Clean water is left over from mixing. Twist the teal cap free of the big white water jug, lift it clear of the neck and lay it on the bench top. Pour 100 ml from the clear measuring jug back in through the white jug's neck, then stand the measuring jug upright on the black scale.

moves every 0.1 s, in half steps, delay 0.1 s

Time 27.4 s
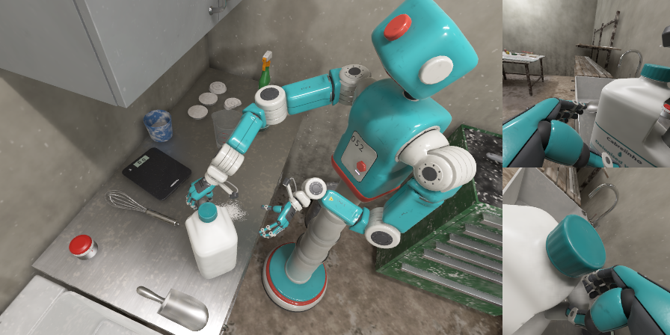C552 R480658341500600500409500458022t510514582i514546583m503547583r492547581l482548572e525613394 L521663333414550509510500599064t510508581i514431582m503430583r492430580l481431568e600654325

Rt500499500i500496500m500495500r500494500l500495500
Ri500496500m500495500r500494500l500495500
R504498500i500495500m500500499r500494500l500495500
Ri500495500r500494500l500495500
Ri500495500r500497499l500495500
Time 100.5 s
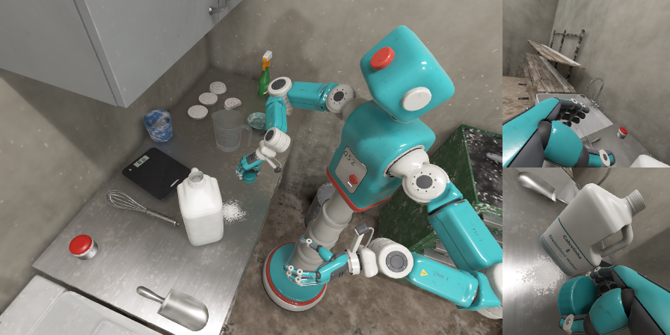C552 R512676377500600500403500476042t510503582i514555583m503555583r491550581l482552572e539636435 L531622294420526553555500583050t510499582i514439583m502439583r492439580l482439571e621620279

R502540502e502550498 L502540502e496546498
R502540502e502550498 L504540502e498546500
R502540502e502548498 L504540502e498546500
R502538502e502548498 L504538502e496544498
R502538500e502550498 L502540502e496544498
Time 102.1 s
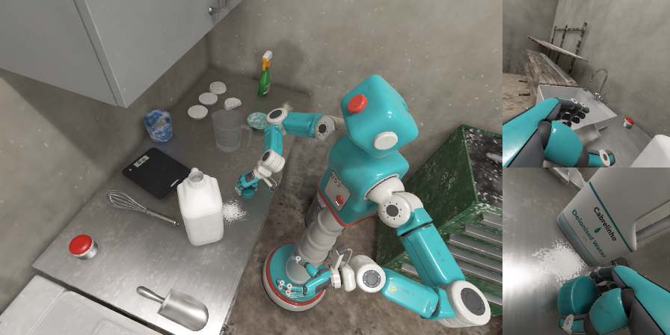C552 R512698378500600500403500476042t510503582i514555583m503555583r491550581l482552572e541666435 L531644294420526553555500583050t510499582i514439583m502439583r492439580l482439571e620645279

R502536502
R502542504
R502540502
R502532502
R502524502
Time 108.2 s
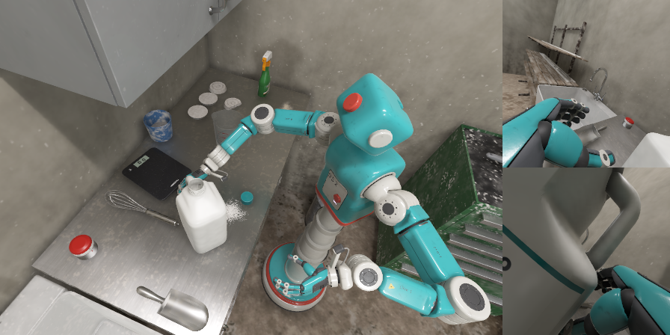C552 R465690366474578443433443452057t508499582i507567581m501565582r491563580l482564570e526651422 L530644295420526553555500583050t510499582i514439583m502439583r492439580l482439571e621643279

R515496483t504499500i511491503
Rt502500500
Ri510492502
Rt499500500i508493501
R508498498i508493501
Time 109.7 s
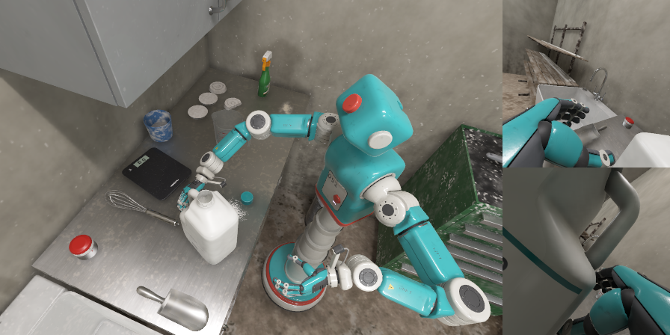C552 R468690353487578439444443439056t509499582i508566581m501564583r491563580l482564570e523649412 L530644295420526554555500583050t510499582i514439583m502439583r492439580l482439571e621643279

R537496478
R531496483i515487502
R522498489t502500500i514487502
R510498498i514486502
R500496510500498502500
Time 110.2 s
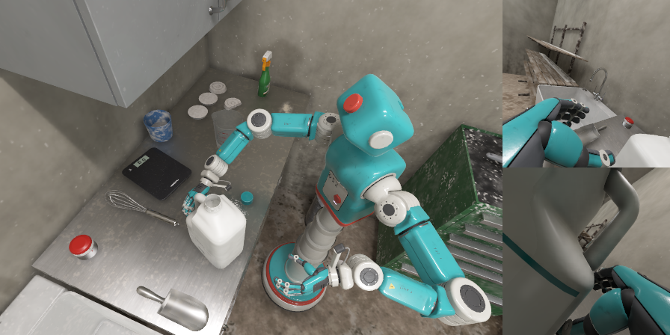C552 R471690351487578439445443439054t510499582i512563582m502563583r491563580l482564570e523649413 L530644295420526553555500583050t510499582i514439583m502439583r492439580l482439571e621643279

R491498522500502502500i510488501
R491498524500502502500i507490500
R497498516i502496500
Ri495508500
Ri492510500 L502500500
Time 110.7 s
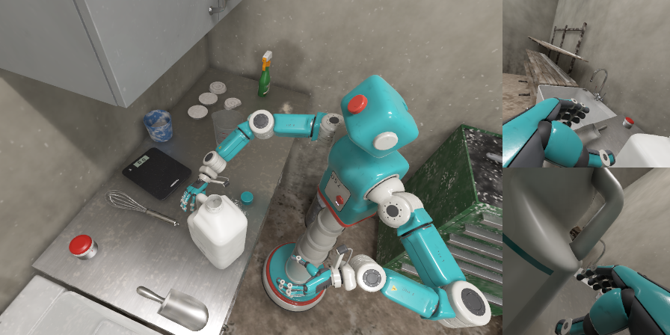C552 R469689355486578439444443440050t510499582i522554584m502563583r491563580l482564570e523650413 L531644294420526553555500583050t510499582i514439583m502439583r492439580l482439571e620645279

Rt499500500i493509499 L504500500
Ri496504499
hold
hold
R503480524502516498500t500507500i500494500m500494500r500494500l500496501 L504500502
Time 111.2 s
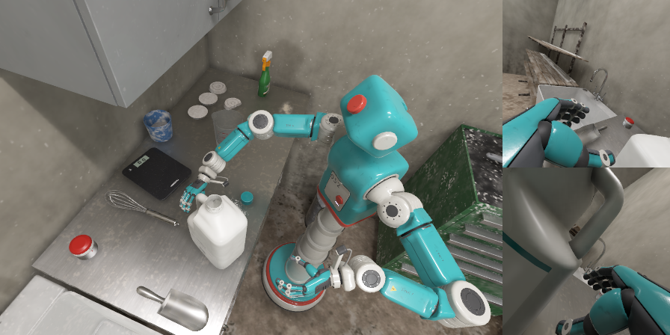C552 R469689355486578439444443440054t510499582i514563583m502563583r491563580l482564570e523650413 L531644294420526553555500583050t510499582i514439583m502439583r492439580l482439571e621645279

R504458546504530496500t500513500i500487500m500488500r500488500l500491502
R505440566504540496500m500488500r500489500l500491501
R507430576506548496500t501506500i500497500m500499500r500494500l500494501
R507422578506550500500t500503500i500498500m500497500r500497500l500496500
R507418572508546508500t500503500i500497500
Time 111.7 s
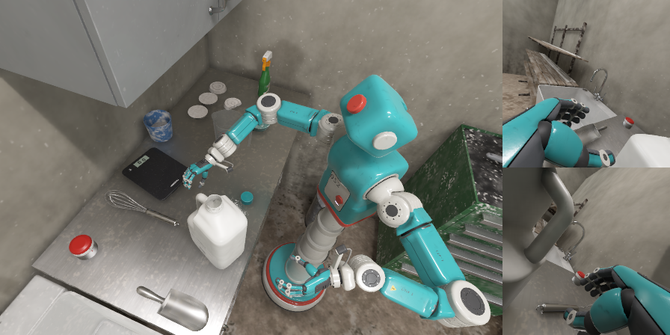C552 R469676370470581450425447460032t510511582i514552583m502553583r491551580l482554572e529646430 L531644294420526553555500583050t510499582i514439583m502439583r492439580l482439571e621645279

R508414546511532532500t500501500i500498500
R513410517514516555500t500505500i500497500
R516412503513510569500t500499500i500501500
R522416501507512574500t500499500
R527418515497524572500e506504506
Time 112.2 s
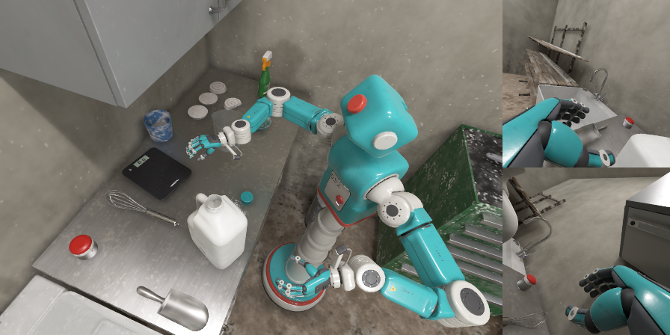C552 R471650379424557469451418470027t510513582i514550583m502550583r491550580l482551572e538647440 L531644294420526553555500583050t510499582i514439583m502439583r492439580l482439571e620645279

R529420531487536565500
R530430551474548551500
R527446569466558536500
R524468579461564518500
R522486585460566502500
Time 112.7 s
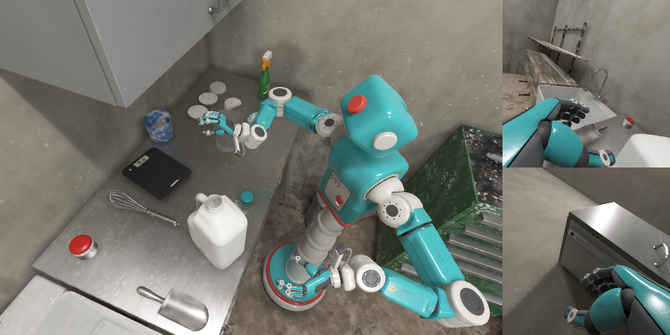C552 R477633392402518499482402502028t510512582i514550583m502550583r491550580l482551572e539647441 L531644294420526553555500583050t510499582i514439583m502439583r492439580l482439571e620645279

R520504587459566488500
R520518579461562480500
R517520557471544479500
R511516534481526483500
R507512522487518487500
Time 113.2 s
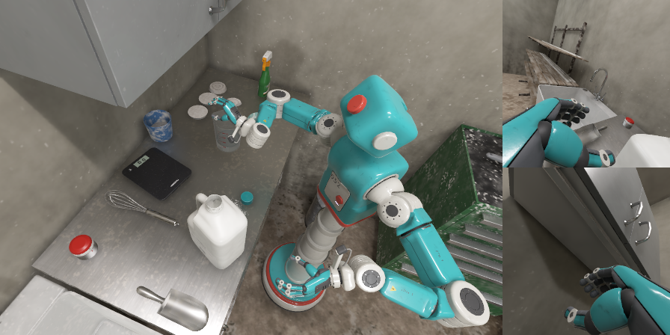C552 R482636413416537539482412543028t510512582i514550583m502550583r491550580l482551572e537648439 L531644294420526553555500583050t510499582i514439583m502439583r492439580l482439571e620645279

R507512520489516488500
R509512522489516488500
R509510518490514490500
R507508516490514490500e493540480
R509514522487518485500e494586462
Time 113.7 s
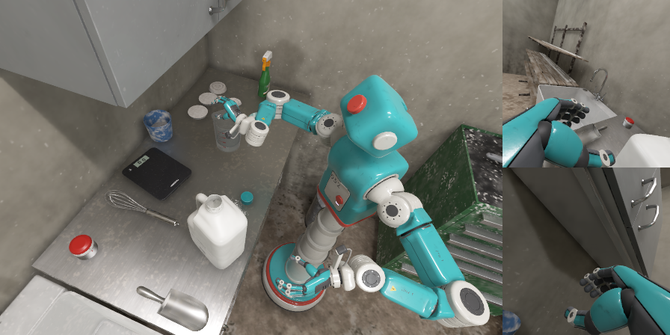C552 R484639417426549546480419555028t510512582i514550583m502550583r491550580l482551572e536651437 L531644294420526553555500583050t510499582i514439583m502439583r492439580l482439571e620645279

R515526531483524477500e500602448
R520528537481528475500e499586436
R522530537481530473500e497568430
R528540539476536463500e494560410
R534554541470540453500e494546400
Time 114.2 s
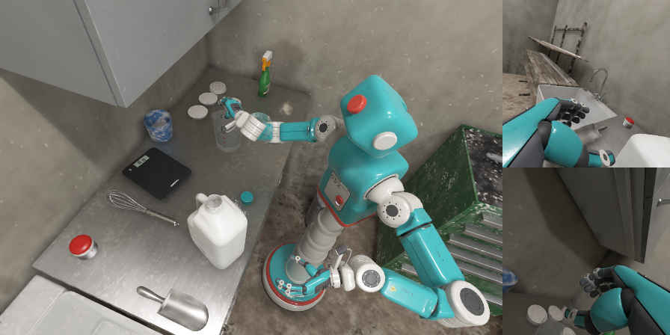C552 R490649427456574550478437574028t510512582i514550583m502550583r491550580l482551572e536673420 L531644294420526553555500583050t510499582i514439583m502439583r492439580l482439571e620645279

R532564535470536453500e498530420
R527566527476528461500e504520446
R517556519487518477500e510520464
R508542510496508490500e515518473
R504522504e509510484
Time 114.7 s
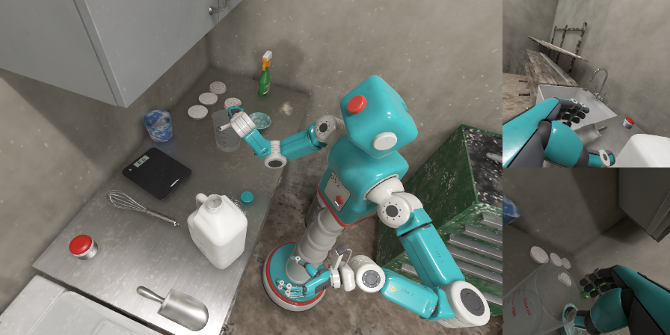C552 R496664432490590542481457588028t510512582i514550583m502550583r491550580l482551572e537679407 L531644294420526553555500583050t510499582i514439583m502439583r492439580l482439571e620645279

R502506502
R502500502500500500500
hold
R502502502t500501500i500499500r500498500l500498500
R502518502t501507499i500496499m500498499e509508488
R502536502t500501500i500499500m500499500e519518477
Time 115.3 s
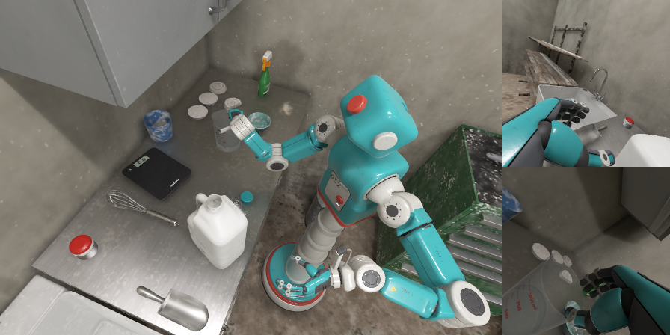C552 R496668432491591542481457588025t510514582i514549583m502549583r491549580l482550572e540682404 L531644294420526553555500583050t510499582i514439583m502439583r492439580l482439571e620645279

R502546500t500505499i500497500m500498500
R502548500t500498500i500500501
R502542502
R502530504i500501500
R502516502
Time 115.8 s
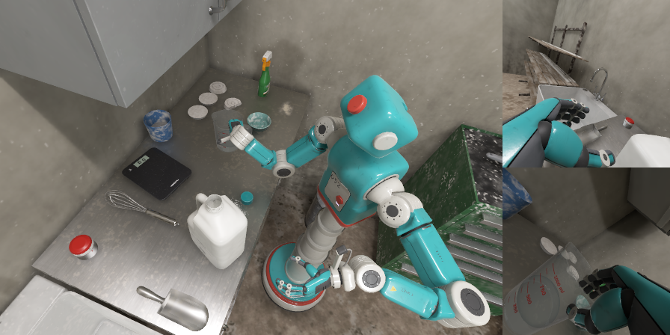C552 R496679432491590542481457588023t510514582i514548583m502547583r491548580l482550572e546687402 L531644294420526553555500583050t510499582i514439583m502439583r492439580l482439571e620645279

hold
hold
hold
Rt500504500i500495500m500495500r500495500l500499500
hold
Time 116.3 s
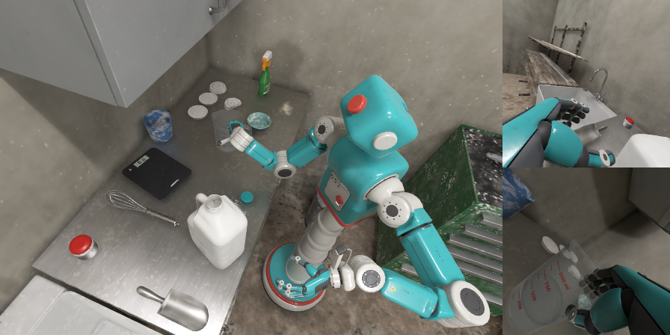C552 R496680432491590542481457588022t510515582i514547583m502546583r491547580l482551572e546687402 L531644294420526553555500583050t510499582i514439583m502439583r492439580l482439571e620645279

Ri500495500m500495500r500495500
R502500502t500503501i500494500m500495500r500498500
Rt500503501i500495500m500495500r500500499
Rt500503500i500494500m500495500
Rt500505500i500494500m500495500
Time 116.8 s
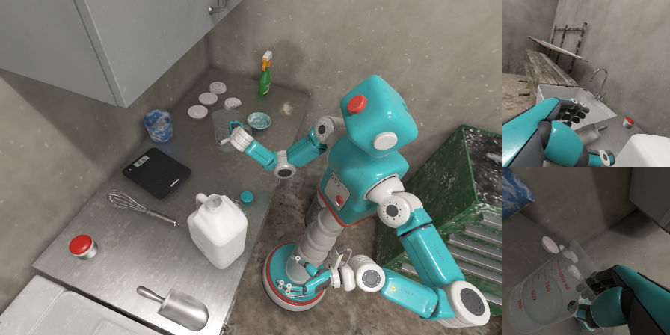C552 R496680432491590542481457588009t510520582i514539583m502539583r491545580l482551572e546687402 L531644294420526553555500583050t510499582i514439583m502439583r492439580l482439571e620645279

Rt500506500i500494500m500499500
Ri499499500m500501500r500501501
Rt499506500i499500499
Rt500506498i499492498m500497499l500499500
Rt502516493i499487495m500494498r500497499
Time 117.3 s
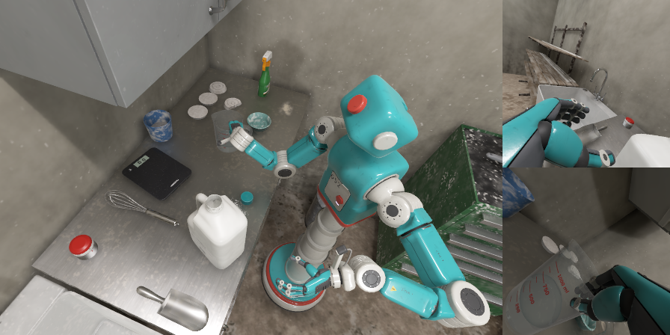C552 R496680432491591542481457588004t510524583i514537584m502538583r491546581l482550572e546687402 L531644294420526553555500583050t510499582i514439583m502439583r492439580l482439571e620645279

Rt504524487i499483492m501492496r501496499l500498500
Rt504525486
Rt504524487r500498499
Rt504523487m500494497r500498500l500498500
hold
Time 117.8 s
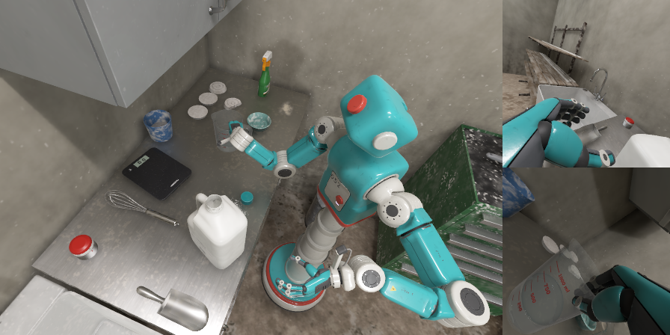C552 R496680432491591541481458589000t510526582i513534583m503535582r492542579l482549572e546687402 L531644294420526553555500583050t510499582i514439583m502439583r492439580l482439571e620645279

R500496502
hold
Ri499485493r500498499
hold
hold
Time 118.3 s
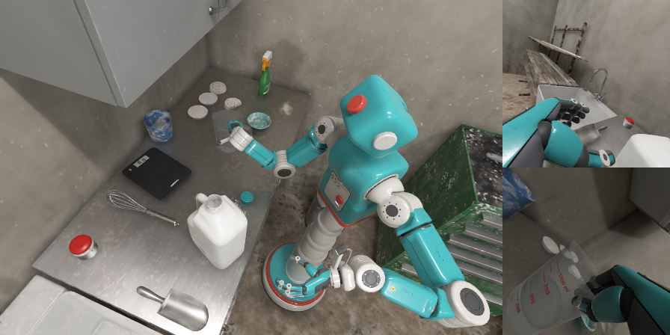C552 R496680433491591541481458589000t510526582i514534583m503535582r492540579l482548572e546687402 L531644294420526553555500583050t510499582i514439583m502439583r492439580l482439571e620645279

R506498502500490500500
R510498502500478500500
R514498503500470502500
R518498505502464502500
R518498507502460500500
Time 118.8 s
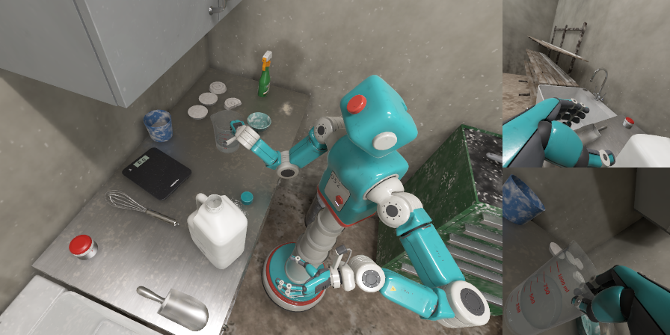C552 R498680433483591538463458583000t510526582i514534583m503534582r492540579l482547572e552690404 L531644294420526553555500583050t510499582i514439583m502439583r492439580l482439571e620645279

R516498509500460500500
R515498511500462500500
R515498511502462500500
R513498511502460502500
R513498513500460502500
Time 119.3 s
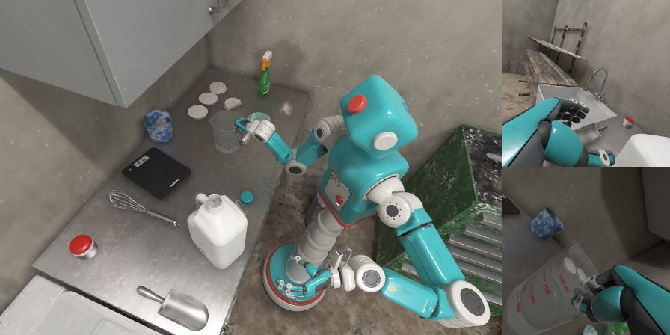C552 R501680435470591530435458563000t510526582i514534583m503534582r492540579l482547572e562693411 L531644294420526553555500583050t510499582i514439583m502439583r492439580l482439571e620645279

R511498516500460500500
R509498516500460500500e532494543
R509498516500460502500
R509498518500460502500
R505500518500460500500
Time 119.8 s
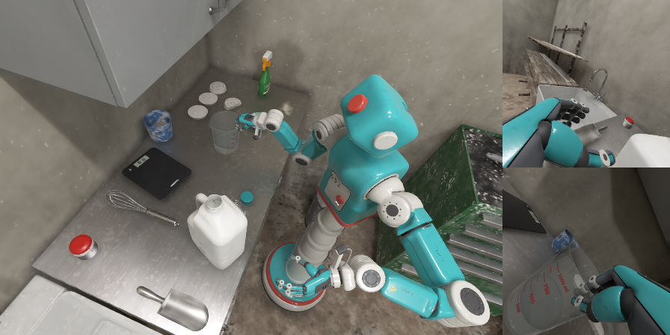C552 R503680439461591516416458535000t510526582i514534583m503534582r492540579l482547572e571691422 L531644294420526553555500583050t510499582i514439583m502439583r492439580l482439571e620645279

R503500518500460500500
R503498518500460502500
R501498518500462502500i498486493m500496498l500499500
R499498518498462502500
R499498518498462502500
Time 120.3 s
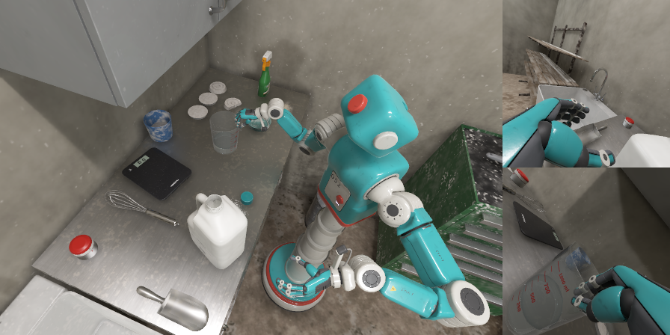C552 R503680443458591501409458502000t511526582i514534583m503534582r492539579l482546572e575686432 L531644294420526553555500583050t510499582i514439583m502439583r492439580l482439571e620645279

R497500516500464500500
R497498514500470500500
R496498510500476502500
R498498508500482502500
hold
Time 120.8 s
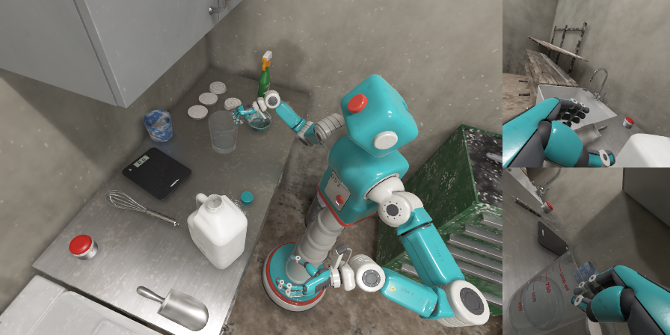C552 R501680447459591490412458479000t511526582i515534583m503534582r492539579l482546572e573681437 L531644294420526553555500583050t510499582i514439583m502439583r492439580l482439571e620645279

hold
hold
hold
hold
R504498498t502522488i498486494r500499500l500499500
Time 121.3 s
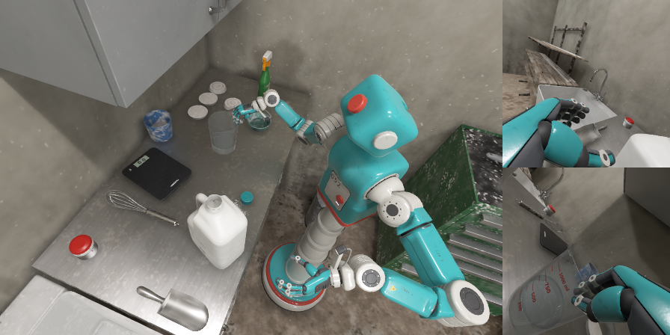C552 R501680447459591490412458478000t511526582i515534583m503534582r492540579l482546572e573681438 L531644294420526553555500583050t510499582i514439583m502439583r492439580l482439571e620645279

hold
hold
hold
Rt502518491i499489495m500497498
Rt501506498i500496499m500499500
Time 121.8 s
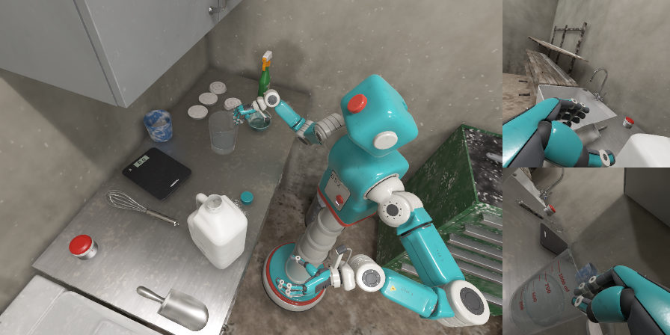C552 R502680447460591490412458478000t510526582i514534583m503534582r492540579l482546572e573681438 L531644294420526553555500583050t510499582i514439583m502439583r492439580l482439571e620645279

Rt500499500i500501500m500501500r500501500l500501500
Rt500497500i500503500m500503500r500504500l500504500
Rt500496500i500506501m500505500r500506500l500506500
Rt500487499i500514498m500513500r500510501l500512500
Ri500514497l500506500
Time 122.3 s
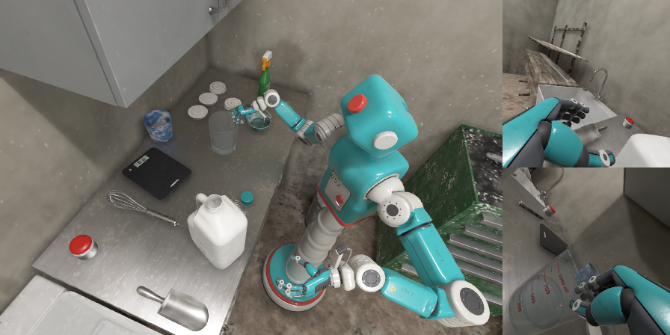C552 R502680446459591490412458478007t510521582i514539584m502538582r492544579l482551572e573681437 L531644294420526553555500583050t510499582i514439583m502439583r492439580l482439571e620645279

Rt500493500i500513498r500503501l499500500
R502498500500498500500t500499500i500504499l499496500
Ri500499501l500496500
hold
hold
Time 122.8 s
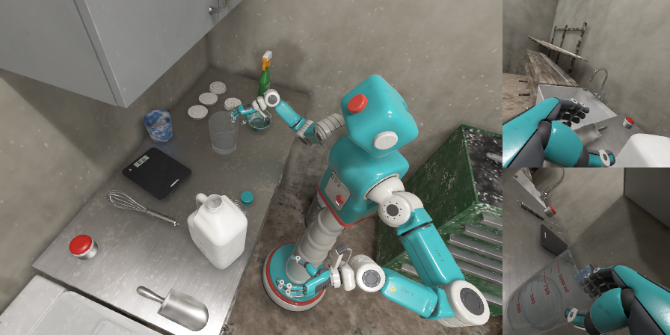C552 R502679446459591490412458478026t510513582i514550583m502548582r492549581l482551572e573681438 L531644294420526553555500583050t510499582i514439583m502439583r492439580l482439571e620645279

Rl500499500
hold
R502500502
hold
hold
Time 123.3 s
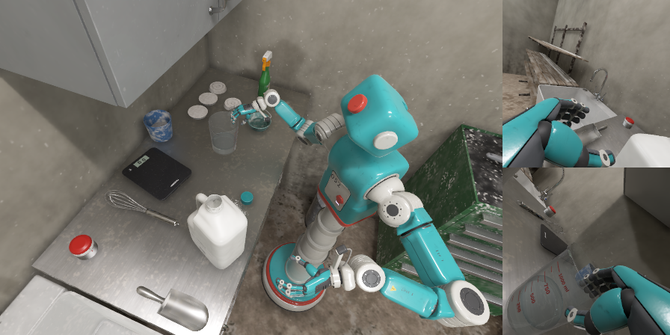C552 R502680447459591490412458478026t510513582i514549583m502548582r492549581l482551572e573681438 L531644294420526553555500583050t510499582i514439583m502439583r492439580l482439571e620645279

R512476503498502502500t500498501i500502500m500503501r500503500l500502500
R522454509494504504500
R529462521474516511500t500498500l500502500
R531482533455530518500m500501500
R530500537447536524500
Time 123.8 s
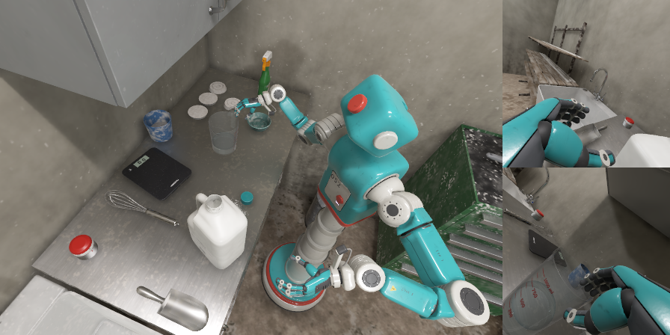C552 R507673451450584479414449497031t510511582i514551583m502551583r492552581l482553572e575682436 L531644294420526553555500583050t510499582i514439583m502439583r492439580l482439571e620645279

R526512537443538527500
R524518537443540525500
R524518537443540525500
R526518535443538527500
R523520533443538527500
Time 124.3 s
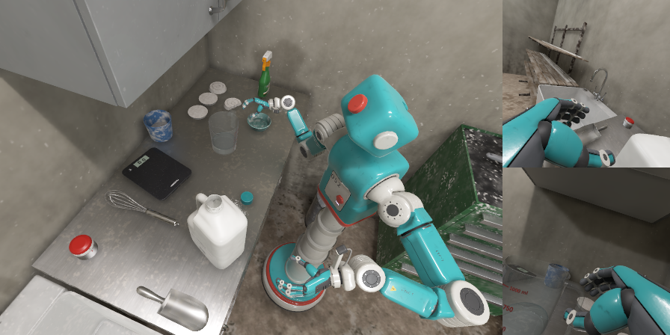C552 R512676460422553465438445555031t510510582i514551583m502552583r492552581l482553572e576691423 L531644294420526553555500583050t510499582i514439583m502439583r492439580l482439571e620645279

R515522529443538525500e478520447
R507524524443538525500
R497528514443538525500
R490530506445538524500
R484528503453534522500
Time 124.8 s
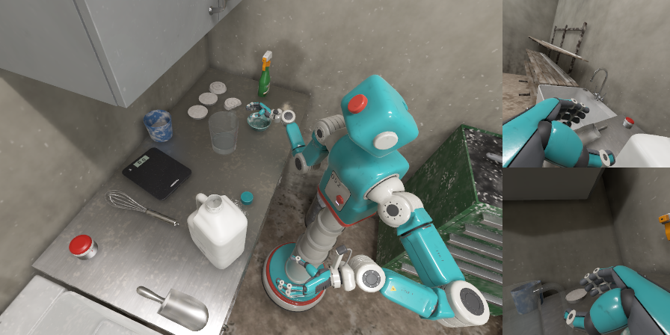C552 R512682465404515479475476594031t510510582i514551583m502552583r492552581l482553572e569694408 L531644294420526553555500583050t510499582i514439583m502439583r492439580l482439571e620645279

R482526501459528518500
R484520499469520513500
R490514498478516511500
R496508500488510507500
hold
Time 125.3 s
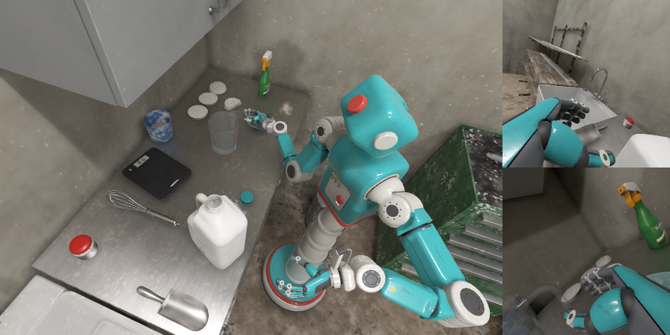C552 R509687465400500495495499600031t510510582i514551583m502552583r492552581l482553572e561694400 L531644294420526553555500583050t510499582i514439583m502439583r492439580l482439571e620645279

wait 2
R500500502
R494502500
R484502501
R472504501
R464508500
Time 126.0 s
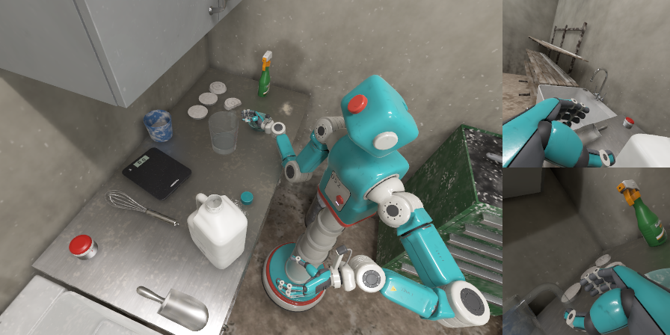C552 R506687465400500495495499600031t510510582i514551583m502552583r492552581l482553572e559693400 L531644294420526553555500583050t510499582i514439583m502439583r492439580l482439571e620645279

R460514498
R462520500
R466520499498500500500
R470518499
R476512501
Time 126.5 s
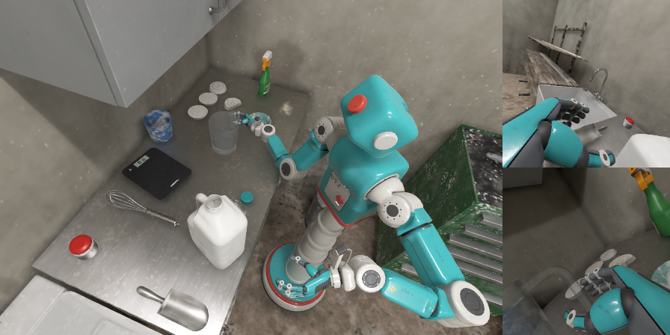C552 R495692465400500495495500600031t510510582i514551583m502552583r492552581l482553572e555691402 L531644294420526553555500583050t510499582i514439583m502439583r492439580l482439571e620645279

R480508501
R488504501
hold
hold
R502498500
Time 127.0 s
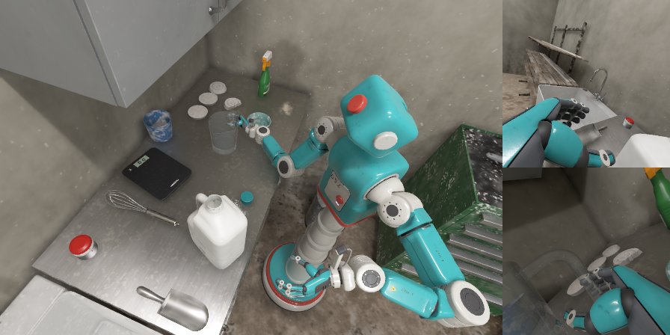C552 R492693465400500495495500600031t510510582i514551583m502552583r492552581l482553572e554691403 L531644294420526553555500583050t510499582i514439583m502439583r492439580l482439571e620645279

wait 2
Rt500505500i500495500m500495500r500495500l500496500
hold
Rt500505500i500494500m500494500r500494500l500496500
Rt500504500i500494500m500494500r500494500l500496500
Rt500504500i500494500m500494500r500494500l500495500
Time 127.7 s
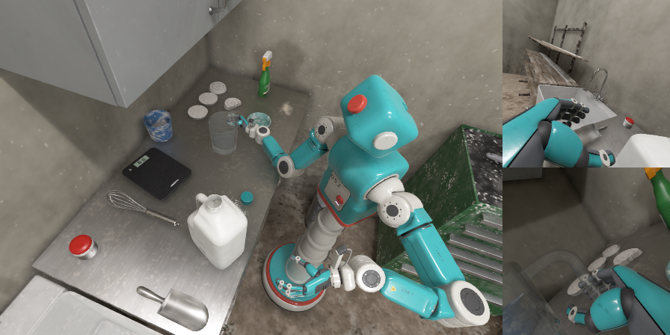C552 R491693465400500495495500600019t510516582i514544583m502545583r492545581l482548572e554691403 L531644294420526553555500583050t510499582i514439583m502439583r492439580l482439571e620645279

Rt500504500i500494500m500494500r500494500l500495500
Rt500504500i500494500m500494500r500494500l500495500
Rt500504500i500494500m500494500r500494500l500495500
Rt500504500i500494499m500494499r500494499l500495500
Rt500505500i500496499m500495499r500495499l500495500
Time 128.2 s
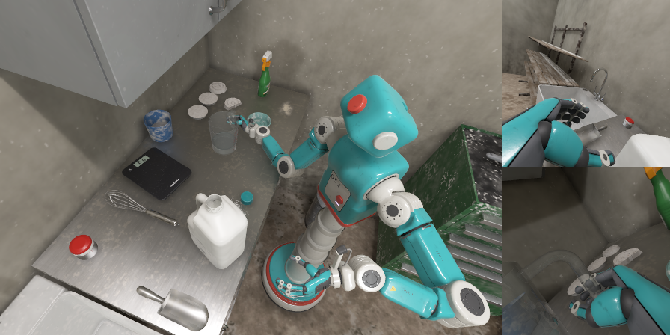C552 R492693465400500495495500600004t510521582i514536583m502535583r492535581l482540572e554691403 L531644294420526553555500583050t510499582i514439583m502439583r492439580l482439571e620645279

Rt500505500i500499500l500494500
Rt500505500m500498500l500495500
Rt500505500
Rt500506499i499495499m500499500
Rt502518491i498487495m501495498l501498499
